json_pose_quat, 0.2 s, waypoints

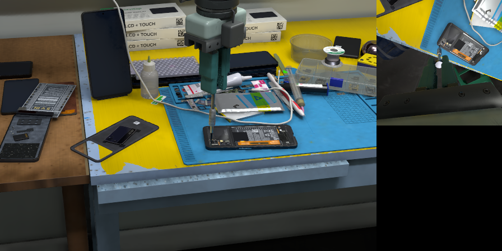R 646 -107 133, 0 0 -100, 83 56 0, 15. Camera 412 -1023 584, 18 85 -49, 98 -20 1
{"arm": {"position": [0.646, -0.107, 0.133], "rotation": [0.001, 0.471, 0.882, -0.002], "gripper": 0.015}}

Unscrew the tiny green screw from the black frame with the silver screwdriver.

{"arm": {"position": [0.647, -0.106, 0.132], "rotation": [0.001, 0.031, 1.000, -0.001], "gripper": 0.008}}
